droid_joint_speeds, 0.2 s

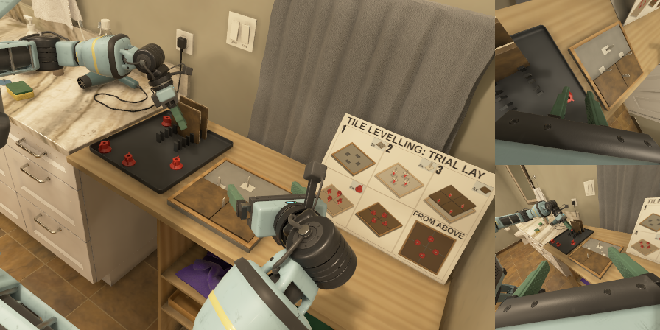R joints 69 52 -14 86 -60 84 -50, 541 -314 324, 23 92 -31, 97 -26 -4, 110. L joints 95 46 -70 91 -98 67 24, 610 211 150, 34 -39 -86, -35 -90 27, 31. Torso joints 443. Base. Camera 202 -719 752, 47 66 -59, 85 -50 13

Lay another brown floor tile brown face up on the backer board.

[0.00, 0.00, 0.00, 0.00, 0.00, 0.00, 0.00, 0.00, 0.18, 0.02, 0.15, -0.83, 0.63, 0.44, -2.18, 0.72, 0.000, 0.000, 0.000, 0.00]
